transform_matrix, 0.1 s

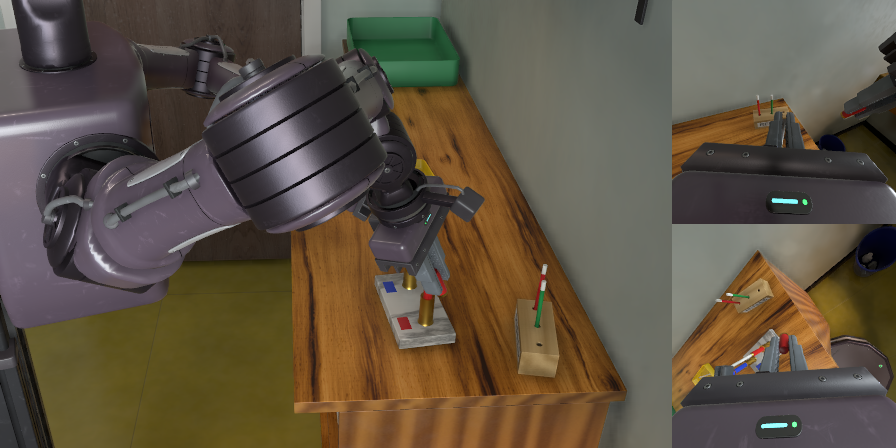R 434 -192 192, 41 4 -91, -70 -63 -34, 13. L 489 -73 195, 67 -65 -36, -70 -72 0, 5. Base. Camera 56 -864 740, 30 80 -53, 94 -34 1
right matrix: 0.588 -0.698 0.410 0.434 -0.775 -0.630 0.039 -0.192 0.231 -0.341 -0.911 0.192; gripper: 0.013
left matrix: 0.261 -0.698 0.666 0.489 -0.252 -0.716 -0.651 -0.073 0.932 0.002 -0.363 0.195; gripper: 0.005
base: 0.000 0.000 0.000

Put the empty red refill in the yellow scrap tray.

right matrix: 0.588 -0.698 0.410 0.434 -0.776 -0.630 0.040 -0.193 0.230 -0.342 -0.911 0.191; gripper: 0.000
left matrix: 0.253 -0.707 0.660 0.494 -0.305 -0.706 -0.639 -0.063 0.918 -0.039 -0.395 0.237; gripper: 0.006
